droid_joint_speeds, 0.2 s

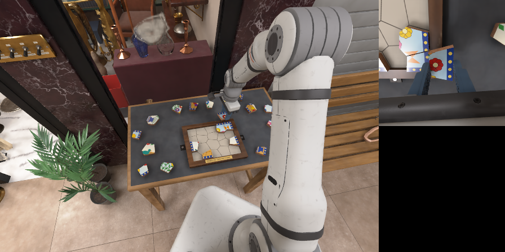R joints -29 39 106 -1 34 -103, 521 252 69, 1 0 -100, 74 68 1, 35. Torso joints 501. Base. Head 26 57. Camera -13 181 739, 49 24 -84, 44 -90 0

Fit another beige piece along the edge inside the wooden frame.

[-0.37, -0.15, 0.43, -0.01, -0.28, 0.45, 0.73, 0.000, 0.000, 0.000, 0.00, 0.00, 0.00]
